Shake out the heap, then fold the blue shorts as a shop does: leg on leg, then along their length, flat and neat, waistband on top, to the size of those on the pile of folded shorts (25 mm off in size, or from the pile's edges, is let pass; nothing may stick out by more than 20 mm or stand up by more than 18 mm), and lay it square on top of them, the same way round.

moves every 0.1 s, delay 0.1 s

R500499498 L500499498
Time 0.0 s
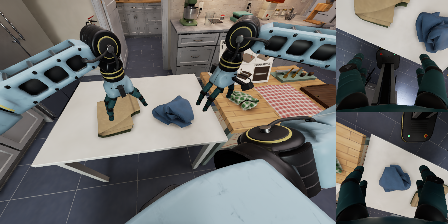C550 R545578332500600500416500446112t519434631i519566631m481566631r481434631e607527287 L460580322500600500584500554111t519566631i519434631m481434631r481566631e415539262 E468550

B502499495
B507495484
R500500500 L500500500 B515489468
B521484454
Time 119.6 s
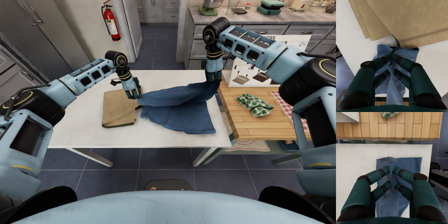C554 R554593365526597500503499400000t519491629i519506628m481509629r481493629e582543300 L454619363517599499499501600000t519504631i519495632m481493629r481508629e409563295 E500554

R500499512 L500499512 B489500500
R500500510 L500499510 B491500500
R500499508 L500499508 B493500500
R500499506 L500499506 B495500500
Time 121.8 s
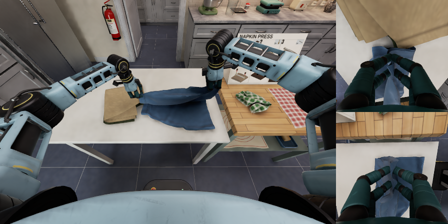C554 R555599359522596516503516401000t519491629i519506628m481509629r481493629e597547293 L455622367515597517501483599000t519504631i519495632m481493629r481508629e405565292 E500554

R501517476508500503500 L502508494511500501500
R501518477508499502500 L502509494510501500500
R501518478509499502500 L501509494510501500500
R501519479509499502500 L501510494510501500500
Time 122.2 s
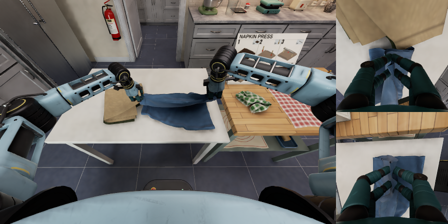C554 R555605351519595526503526404000t519491629i519506628m481509629r481493629e605550287 L456625365514595529502470595000t519504631i519495632m481493629r481508629e400566289 E500554

R501520480508500503500 L502510494510501501500
R501520481508500503500r500531478 L502509494510501501500
R502521482508500504500 L502510494509501501500
R502522482508499504500 L502510494508501502500
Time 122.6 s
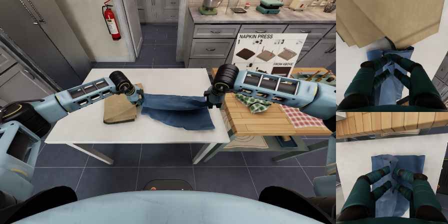C554 R556613345516592536503536407000t519491629i519506628m481508629r481493629e611553281 L456629364513591540503459591000t519504631i519495632m481493629r481508629e397568285 E500554

R502523483507499504500 L502511494507501502500
R501524484507499505500 L502511494506502503500
R501525484507500505500 L502512495506502502500
R501526485508500505500 L501512495506501503500
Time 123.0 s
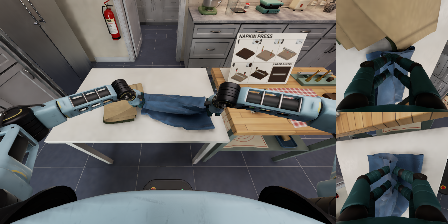C554 R556621340511589545501545411000t519491629i519506628m481508629r481493629e615557275 L457633363511587547506452587000t519504631i519495632m481493629r481508629e396570284 E500554

R501527485508499505500 L502513495506501503500
R501528486508499505500 L502513495506501503500
R501529486507499505500e505508489 L502513495506502502500
R501526489506499504500 L501511495505501502500
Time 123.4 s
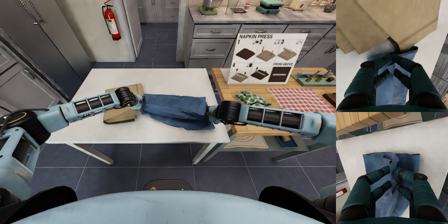C554 R557631335505585553499553415000t519491629i519506628m481508629r481493629e617561270 L457637361509584553509446584000t519504631i519495632m481493629r481508629e396573283 E500554

R501520491505499503500 L501508496504501501500
R500512494 L500505497
L500502498
hold
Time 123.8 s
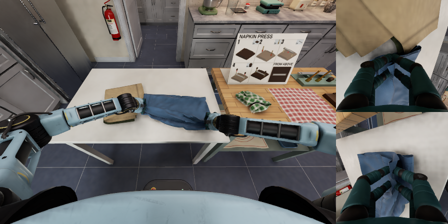C554 R557637333502582557498557418000t519491629i519506628m481508629r481493629e618562269 L458640361508582557511443581000t519504631i519495632m481493629r481508629e396575282 E500554

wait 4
R499499500
hold
hold
hold
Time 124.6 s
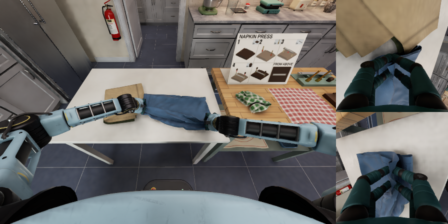C554 R557637333502582557498557418000t519491629i519506628m481508629r481493629e618562269 L458640360508582557511443581000t519504631i519495632m481493629r481508629e396575282 E500554

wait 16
Rt500522487
hold
hold
hold
hold
hold
hold
hold
hold
hold
hold
hold
hold
hold
hold
hold
R500500497500501501500 L500500497501500500500
R500500494 L500501495502500500500
R501501491500502500500 L500501492504500500500
R501502488 L500502490505500500500
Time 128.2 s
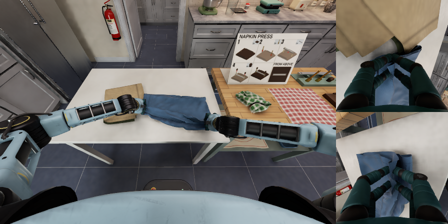C554 R557638332502582557496557418000t519491629i519506628m481508629r481493629e618562268 L458641360508581558511442580000t519504631i519495632m481493629r481508629e396575281 E500554

R501502487499502500500 L501502488505500500500
R501502487499502500500 L501502488504500500500
R501502488499502500500 L501502490504500500500
R501502490 L501502492503500499500
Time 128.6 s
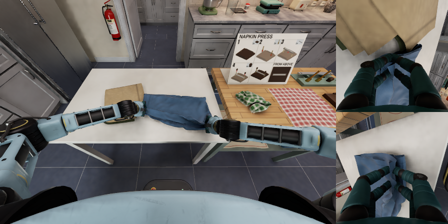C554 R557639328503583556495556418000t519491629i519506628m481508629r481493629e619563267 L458641356508578562511437577000t519504631i519495632m481493629r481508629e394576279 E500554

hold
L500500497t500479488i500531479m500525485r500474485
Lt500485492i500523486m500517491r500482491
Lt500487494i500520489m500514494r500485493
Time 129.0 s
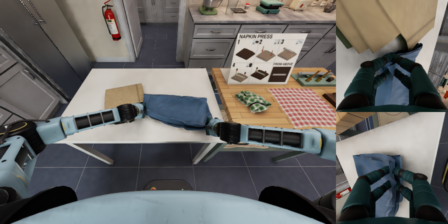C554 R557639326504583556494556417000t519491629i519506628m481508629r481493629e619563266 L458641355509576564511436576000t519505631i519495632m481493630r481509630e393577278 E500554

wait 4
Rt500521488i500473481m500471480r500530479 Lt500487493i500520489m500514493r500485493
Rt500513493i500482490m500480489r500520488 Lt500494496i500511493m500507496r500491496
Rt500501499i500498499m500496498r500503498 Lt500504499i500498498m500498500r500501500
Rt500494502i500508503m500506502r500493502 Lt500509500i500491499m500493501r500506501
Rt500494502i500510503m500508503r500492502 Lt500509500i500491500m500492501r500507501
Rt500494502i500510503m500508503r500491502 Li500492501m500494501
Rt500498500i500504501m500504501r500496501 Li500493501r500502500
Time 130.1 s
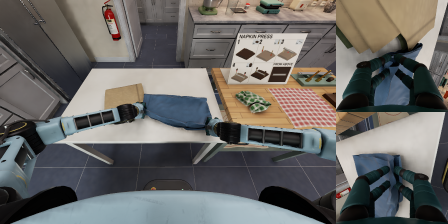C554 R557639326504583556494556417011t519486631i519513630m481513631r481487631e619563266 L458641355509576564511435576008t519514631i519490630m481486630r481514631e393577278 E500554

Rm500501500r500499500 Li500493501m500500501
Rt500495500i500505500m500505500r500495500 Lt500506500i500486501m500494500r500505500
Li500485501
Li500485502
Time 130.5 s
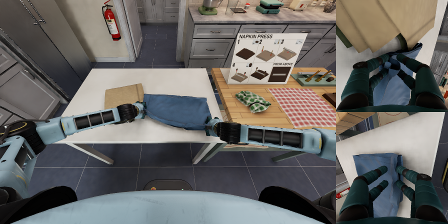C554 R557639326504583556494556417022t519481631i519519631m481519631r481481631e619563266 L458641355509576564511435576020t519520631i519483630m481481631r481518631e393577278 E500554

Li500488502m500498500
Li500490502r500501500
hold
Li500496501
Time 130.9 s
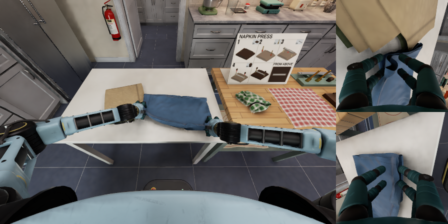C554 R557639326504583556494556417025t519479631i519521631m481520631r481479631e619563266 L458641355509576564511436576031t519521631i519473631m481479631r481520631e393577278 E500554

Li500498501
Li500499501
Li500501501
Li500502500
R499499497t500499500i500501500m500501500r500499500 L499500497i500502500r500501500e500497502
R499498492498500500500 L499499492i500502500
R499496485496500501500t500499500i500502500m500502500r500498500 L499498486t500501500m500499500r500502500
R499493480493500501500t500499500i500501500 L498495480499500501500i500501500
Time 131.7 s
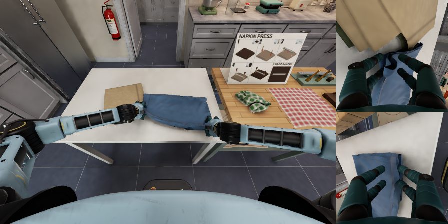C554 R557639325504584555494555417027t519479631i519521631m481521631r481479631e620563265 L458641353509576564511436576029t519521631i519476632m481479631r481521631e392576277 E500554

R500492478492500501500t500498500i500502500m500502500r500498500 L499493477497500501500t500502500m500498500r500502500
R500490480492500500500 L499491478494500501500i500500499m500498500
R500489483492501500500t500498500i500502500m500502500r500498500 L499490481491500501500t500502500i500499499m500498500r500502500
R499488488492501500500 L499488487490501501500m500498500
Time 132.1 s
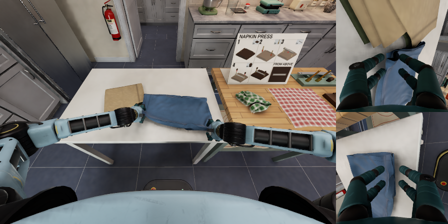C554 R557636318503588547494547412030t519477631i519523631m481523632r481477631e621561263 L458639346508579561511439578030t519523631i519477631m481477631r481523631e390574276 E500554

R500487493492502501500 L498487491490502502500
R501486497493504501500 L497486495491504502500t500501500
R502485499493506502500t500499500i500501500m500501500r500499500 L496485498492505502500i500499500m500499500r500501500
R502485500494508502500 L494485500492507502500
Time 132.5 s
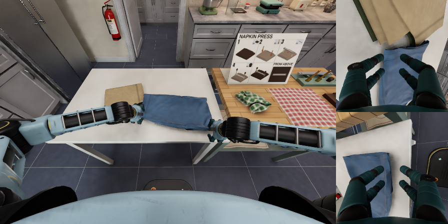C554 R558631315504592539490539409033t519476631i519524631m481524632r481476631e622559262 L457635343508586551515449584032t519524631i519476631m481476631r481524631e389570276 E500554

R503484501494508502500i500501500 L492484501493507503500t500501500m500499500r500501500
R504483503494508502500 L490483501493507503500
R506482504494508502500t500499500i500501500m500501500r500499500 L488483501493507502500t500501500i500499500m500499500r500501500
R508481505494509502500 L486482501493507502500
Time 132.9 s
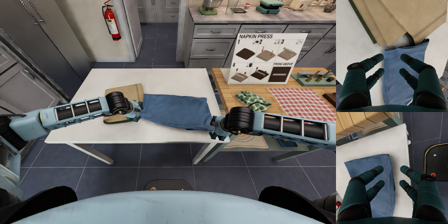C554 R559626316504595532480532407034t519475631i519525631m481525632r481475631e622557263 L454629343509590543523457587034t519525631i519475631m481475631r481525631e387566276 E500554

R509481506494509501500 L484482502493507502500t500501500m500499500r500501500
R509480508494509502500 L482481503493507503500
R511479510494508502500t500499500i500501500m500501500r500499500 L481481504493507503500i500499500m500499500r500501500
R512479512494508502500e499491504 L480480505493507503500
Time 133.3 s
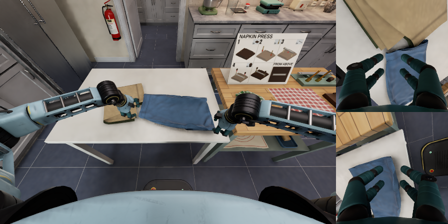C554 R562619318505597524470524408036t519474631i519526631m481526632r481474631e622554263 L449623344510594534532465588036t519526631i519474631m481474631r481526631e386563275 E500554

R513479514494508501500i500501500r500499500e499489506 L478479506493507502500t500501500i500499500m500499500r500501500
R514478516494509501500e497491508 L476479507493507502500
R515476518494509501500t500499500i500501500m500501500r500499500 L475478508493507502500i500499500m500499500r500501500
R516475521494509502500 L474477509494507503500
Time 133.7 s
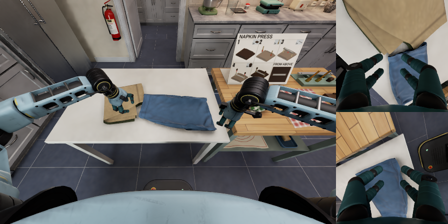C554 R567612323505599516460517410037t519473631i519527631m481527632r481473631e621552265 L441617346510596525540473588037t519527631i519473631m481473631r481527631e385559275 E500554

R515476522494508502500 L474477510494507503500
R514479520495507502500 L477480509494506502500
R511483516497505501500 L482484507496505502500
R506490509 L489491504
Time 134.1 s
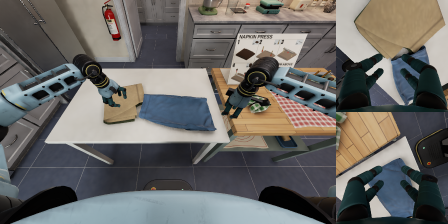C554 R572604331504600508451509413039t519472631i519527631m481527632r481473631e620550268 L432609349509598517548481586038t519527631i519473631m481473631r481527631e385557276 E500554

L495496501499501501500
hold
hold
hold
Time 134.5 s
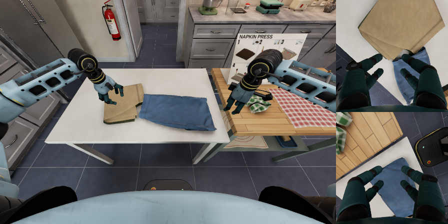C554 R573603332504600508450509414039t519472631i519527631m481527632r481473631e619550269 L430608350508598515550483585038t519527631i519473631m481473631r481527631e386556276 E500554

B501501498
B504508491
B511518478
B518529464
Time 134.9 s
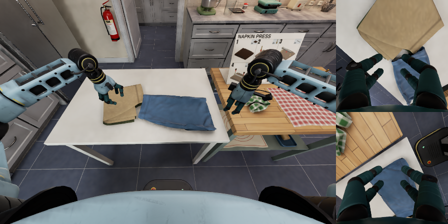C554 R572603333504600508450509414039t519472631i519527631m481527632r481473631e618550270 L430607351508598515550483585038t519527631i519473631m481473631r481527631e384556277 E500554

R496499502 B525539453
B530546444
B533550438
B534552435
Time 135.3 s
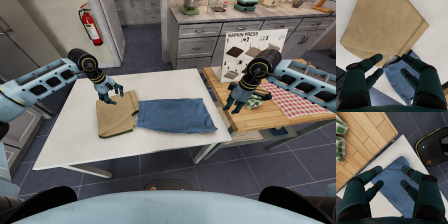C554 R573603333504600508450509414039t519472631i519527631m481527632r481473631e620550269 L430608351508599515549483585038t519527631i519473631m481473631r481527631e386556277 E500554

B534551436
B532548440
B528543447
B522535456
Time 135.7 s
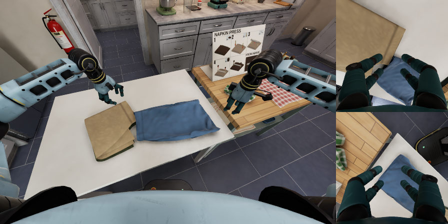C554 R573603332504600508450509414039t519472631i519527631m481527632r481473631e620550268 L431608350509599515550483585038t519527631i519473631m481473631r481527631e386556276 E500554

B516525468
B509514482
hold
hold
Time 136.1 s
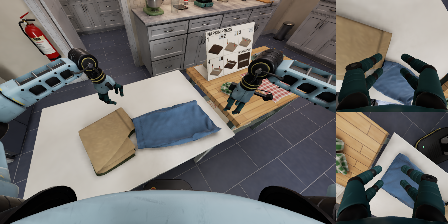C554 R574603332504600508450509414039t519472631i519527631m481527632r481473631e620550268 L431608350508599515550483585038t519527631i519473631m481473631r481527631e386556276 E500554

hold
hold
hold
hold
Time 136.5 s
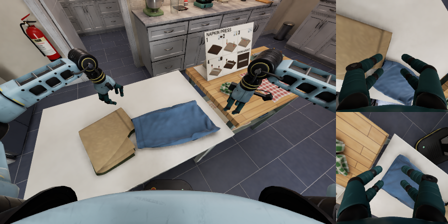C554 R573603333504600508450509414039t519472631i519527631m481527632r481473631e619550269 L430608350508599515550483585038t519527631i519473631m481473631r481527631e386556276 E500554

hold
hold
R497503496500497500500t500501500i500499500
R492506494499493500500m500498499r500502499
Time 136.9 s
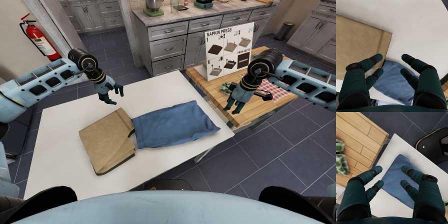C554 R573603332504600508451509414039t519472631i519527631m481527632r481473631e619550269 L430608350508598515550483585038t519527631i519473631m481473631r481527631e386556276 E500554

R486511490498488500500t500505499i500493499m500492498r500507499
R482514488498485501500t500504500i500496500m500496500r500504500
R481517487498484501500t500506498i500491498m500491498r500508498
R481518487498483501500t500503500i500498500m500499500r500502500
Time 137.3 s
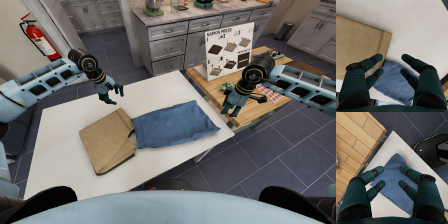C554 R567608329502600506465507407028t519477631i519522631m481521631r481478631e619551270 L430608350508599515550483585038t519527631i519473631m481473631r481527631e386556276 E500554

R481519487498483500500t500504499i500494499m500494499r500506499
R480519487497482501500t500502501i500499501m500500501r500501501
R480519488497482501500t500504499i500493498m500494499r500506499
R481520489498482501500t500502501i500499501m500499501r500501501
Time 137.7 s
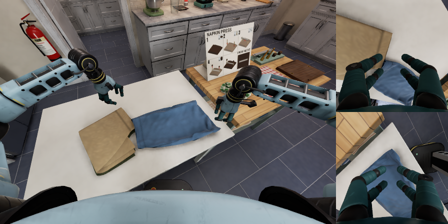C554 R561615325501600503486503401020t519481631i519517630m481518630r481482630e617553272 L430608350508599515550483585038t519527631i519473631m481473631r481527631e386556276 E500554

R481520489498483501500t500504499i500494498m500494498r500506498
R481521489498483501500t500502501i500500501m500500501r500500501
R481521489498483500500t500503499i500495499m500495499r500505499
R481521490499483500500t500501500i500501501m500500501r500500501
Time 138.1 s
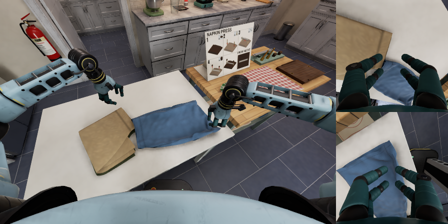C554 R555621322500600501504501400014t519484631i519514630m481515630r481485630e615555275 L430608350508599515550483585038t519527631i519473631m481473631r481527631e386556276 E500554

R481522490500482500500t500503499i500495499m500495499r500505499
R482522491500482500500t500501501i500500501m500500501r500500501
R482523491500482501500t500503499i500495498m500495498r500505498
R483523492500483501500t500501501i500501501m500501501r500499501e488508512
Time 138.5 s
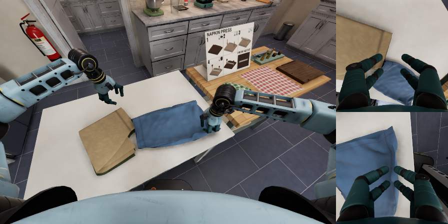C554 R547630318500600500528500404008t519487630i519511630m481511630r481488630e611559280 L430608350508599515550483585038t519527631i519473631m481473631r481527631e386556276 E500554

R485521493500485501500t500502499i500497499m500497499r500503499e490507510
R488516495501488500500t500498501i500503501m500503501r500497501e491505509
R493509496t500502499i500497499m500497499r500504499
Rt500499501i500502501m500502501r500498501
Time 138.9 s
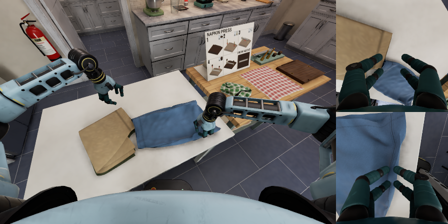C554 R543636316500600500543500410007t519488630i519511630m481511630r481489630e609561283 L430608350508599515550483585038t519527631i519473631m481473631r481527631e386556276 E500554

Rt500502499i500497499m500497499r500503499
Rt500499501i500502501m500502501r500497501
Ri500502501m500502501
R500500500
R500502500
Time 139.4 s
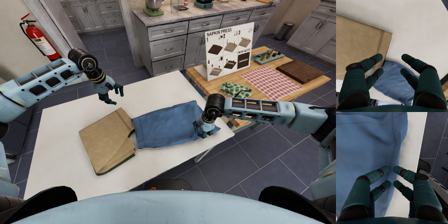C554 R543636316500600501543500410008t519487631i519512631m481512631r481488630e609561283 L430608350508598515550483585038t519527631i519473631m481473631r481527631e386556276 E500554

R500505499
R500506499
R500507499
R500507499
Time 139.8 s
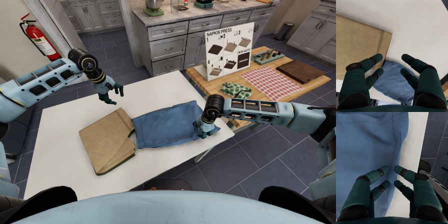C554 R543638316500600501543500410009t519487631i519512631m481512631r481487631e608562283 L430608350508598515550483585038t519527631i519473631m481473631r481527631e386556276 E500554

R501507499
R501506499
R500506499
R500507499499500500500
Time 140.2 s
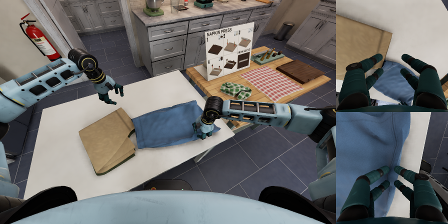C554 R543641316500600501543500410009t519487631i519512631m481512631r481487631e608563283 L430608350508598515550483585038t519527631i519473631m481473631r481527631e386556276 E500554

R500507499
R500507499
R500507499
R500507499
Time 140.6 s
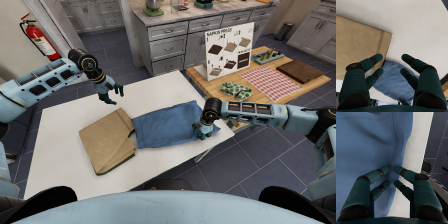C554 R542643316500600499543499410009t519487631i519512631m481512631r481487631e607564283 L430608350508599515550483585038t519527631i519473631m481473631r481527631e386556276 E500554

R501506499
R501506499
R500507500
R500507500
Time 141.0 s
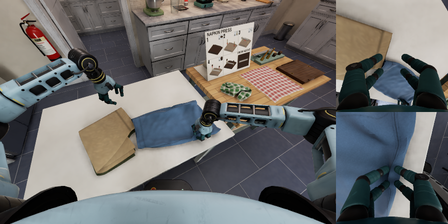C554 R543646316500600499543499410009t519487631i519512631m481512631r481487631e607565283 L430608350508598515550483585038t519527631i519473631m481473631r481527631e386556276 E500554

R500507499
R500506499
R500507499
R500507499r500500501
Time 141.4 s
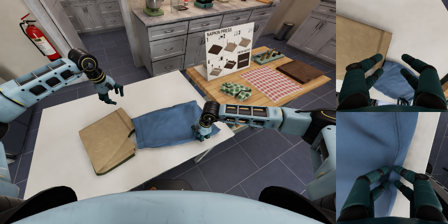C554 R542648317500600500543499410009t519487631i519512631m481513631r481487631e606566284 L430608350508598515550483585038t519527631i519473631m481473631r481527631e386556276 E500554

hold
R500500500
R501500499r500499501
hold
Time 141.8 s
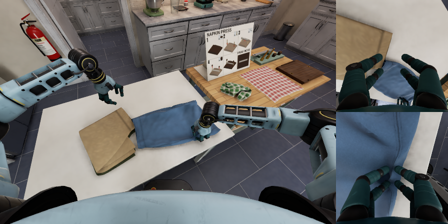C554 R542648317500600500543500410009t519488631i519513631m481513631r481488631e606567284 L430608350508598515550483585038t519527631i519473631m481473631r481527631e386556277 E500554

Rr500498501
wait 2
R501499499
R501490499
R501480499
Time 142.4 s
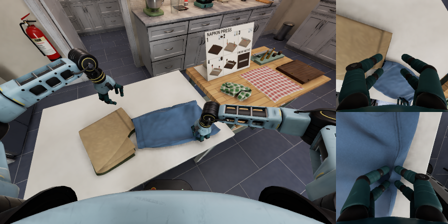C554 R542648317500600500543500410009t519487631i519513631m481513631r481488631e606566284 L430608350508598515550483585038t519527631i519473631m481473631r481527631e386556276 E500554

R500471500
R500468500r500500499
R500468500500499500500
R501470500
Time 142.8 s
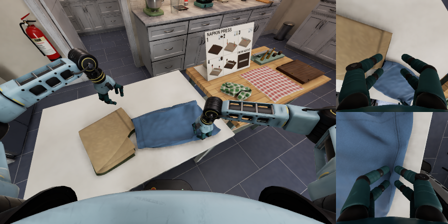C554 R543638317500600500543500410009t519487631i519513631m481513631r481487631e608562283 L430608350508598515550483585038t519527631i519473631m481473631r481527631e386556276 E500554

R500479499
hold
hold
hold
